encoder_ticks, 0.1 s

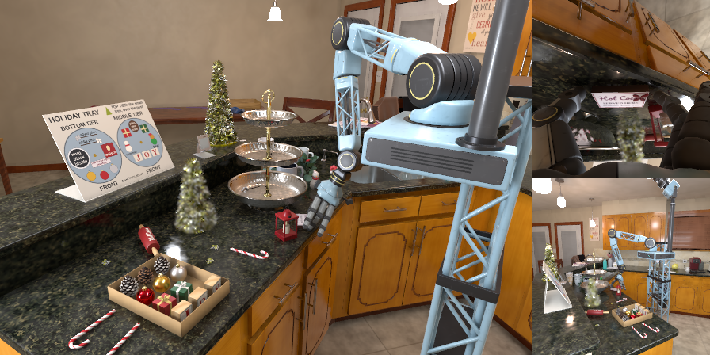R joints 39 72 4 130 -38 -39 -122, 471 -138 25, 41 24 -88, -46 89 3, 118, tips 0 -73 176, 30 124 157, 0 68 178, -30 121 160. Torso joints 876. Base. Camera -94 1044 681, 52 -78 -35, -83 -56 1
2492,2863,2091,3526,1617,1602,664,118,0,-73,176,30,124,157,0,68,178,-30,121,160,876,0,0,2048

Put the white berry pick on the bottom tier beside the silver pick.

2495,2853,2090,3534,1613,1603,666,116,0,-70,176,30,125,157,0,68,178,-30,125,157,876,0,0,2048
